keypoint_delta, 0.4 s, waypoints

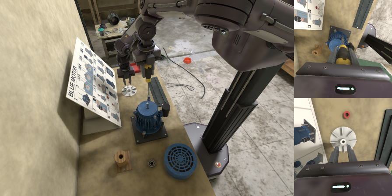R -158 736 794, 0 100 0, 97 0 23, 26. L -10 459 557, 1 100 -1, 92 -1 40, 33. Base. Camera 821, -2 75 66, 100 3 0

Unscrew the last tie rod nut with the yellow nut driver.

R500500500500500501500500501 L497502496458500501546499504 B500500500
